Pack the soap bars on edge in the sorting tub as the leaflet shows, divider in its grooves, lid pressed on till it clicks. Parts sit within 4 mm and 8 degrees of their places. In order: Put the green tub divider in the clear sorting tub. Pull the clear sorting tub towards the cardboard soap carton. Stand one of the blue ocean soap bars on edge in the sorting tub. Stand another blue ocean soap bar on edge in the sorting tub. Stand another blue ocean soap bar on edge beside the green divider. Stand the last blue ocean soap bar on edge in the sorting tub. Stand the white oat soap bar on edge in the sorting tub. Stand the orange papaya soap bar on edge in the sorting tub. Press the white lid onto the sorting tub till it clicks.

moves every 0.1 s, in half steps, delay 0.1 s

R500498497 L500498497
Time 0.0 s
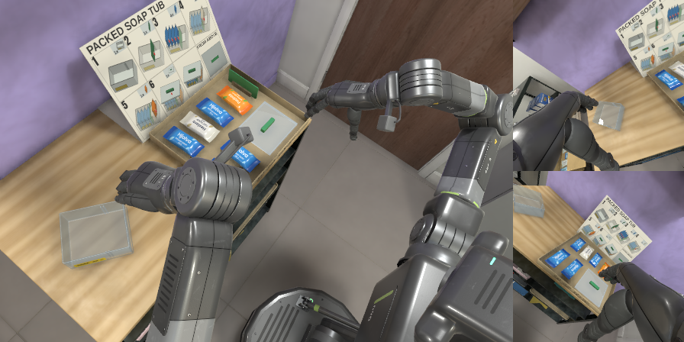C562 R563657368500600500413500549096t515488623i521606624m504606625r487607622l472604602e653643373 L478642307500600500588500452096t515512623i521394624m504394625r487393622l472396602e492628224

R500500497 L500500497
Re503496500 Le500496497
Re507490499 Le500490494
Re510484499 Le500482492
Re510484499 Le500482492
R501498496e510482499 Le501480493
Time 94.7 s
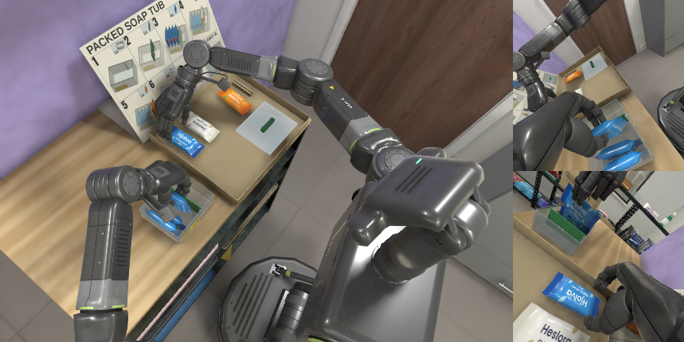C562 R467710391494599491445489417055t515512625i523582625m506582625r490540566l478539559e557665406 L476693332509600496446501416017t514471624i524439626m506438625r490458556l478458551e465657239

R500520497 L506510497
R501526496 L503510497
R501524496 L499508501
R501518499 L496506502
R504510504 L500508500503500506500
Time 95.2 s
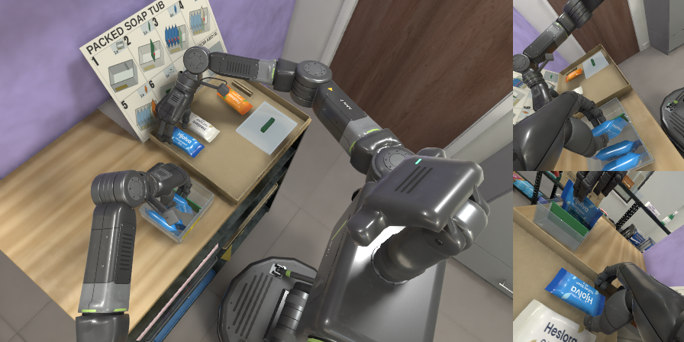C562 R467715391494599491445489417055t515512625i523582625m506582625r490540566l478539559e556667406 L476696332508600497448501415017t514471624i523439626m506438625r489457556l478458551e465658238

R510506510 L505512494507500510500
R515502516 L508516491507500512500
R516502518 L508516491507500510500
R510502512504500498500
R504504504506500497500t500502500m500497500 L503502497
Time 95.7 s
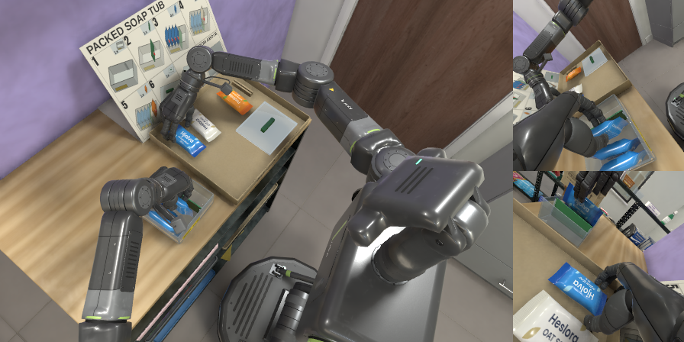C562 R470717395494599491445489417056t515512625i523583625m506582625r490540566l478539559e558668406 L477699331501600501448501415017t514471624i523439626m506438625r489457556l478458551e465659235

R497508492508500494500t500504500m500499500
R494510486510500493500
R492502485t500504500m500501500
R497500492504500498500t500504500
Ri500501500
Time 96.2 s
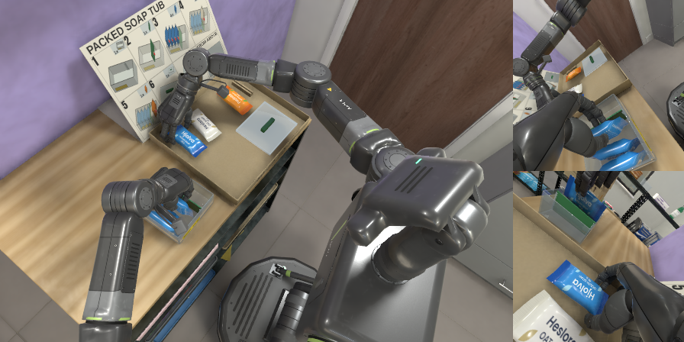C562 R469719394498600497445496417052t515515625i523582625m506581625r490540566l478539559e556667405 L477700331501600502448502415017t514471624i523439626m506438625r489457556l478458551e465660235

Rt500504500
hold
Rt500504500
Rt500505499
R501498496t500501499
Rt500507499i500497500m500496499r500500499
Rt501512498i500493500m500493499r500500497l501500497 L500498497
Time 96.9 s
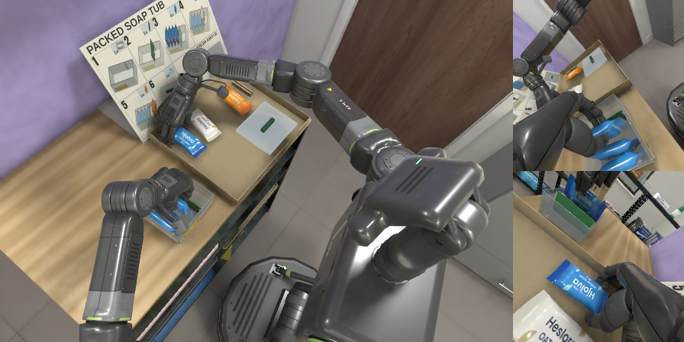C562 R469719394498600497445497417051t515517625i523583625m506582625r490540566l478539559e556667405 L477699331501600502448502415017t514471624i523439626m506438625r489457556l478458551e465660235

Rt501518497i500491499m500491498
Rr500500497
Rt501517497i499491499m500491498r500500497l501500498
Rl501500498
Rr500500497l500500498
R501496499t502518497r500500497l500500498 L500504497497500500500
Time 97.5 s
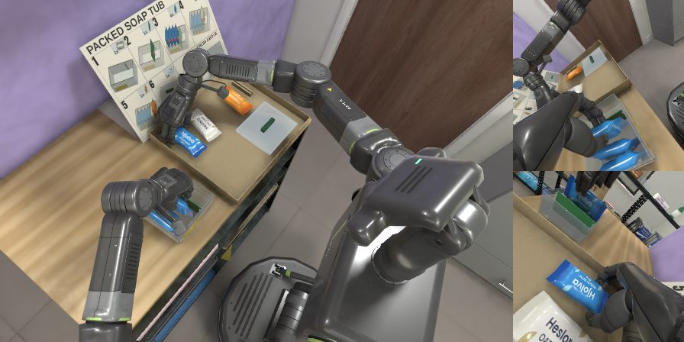C562 R469719393498600497445497417047t515518624i523581625m507580625r490540561l479539555e556667405 L477700331501600502448502415017t514471624i523439626m506438625r489457556l478458551e465660235

R501492499 L498516496494500500500
R501486499r500501498l500501498 L498528496490500502500
R500480497 L500534494489500503500i499511496m500507497
R500472497 L501528496
R501466496r500501499l500501498 L501518496497500503500
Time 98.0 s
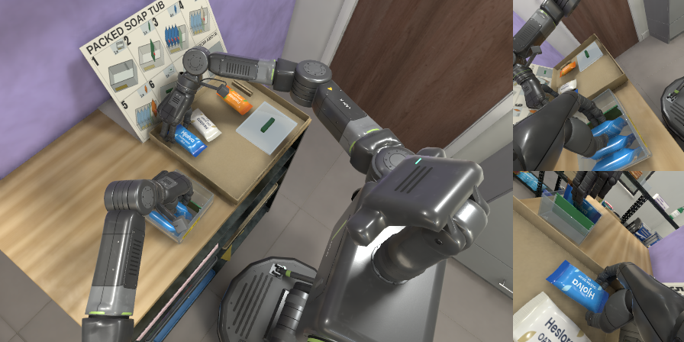C562 R469717393498600497445497417047t515518624i523581625m507580625r490541558l479540553e556666406 L477705331499600495448496415017t514471624i524439626m506438625r489457556l478458551e465661237

R501460496 L501508499t501491498i499505498m500503499
R503460491499500501500 Lt500499500i499500500m499500500
R504460487496500502500r499501499e506482505 Lt500501500i499499500m500499500
R505462480494500503500 Lt500502500i500498500m500499500
R506464473492500506500 L501496496t500502500i500498500m500498500
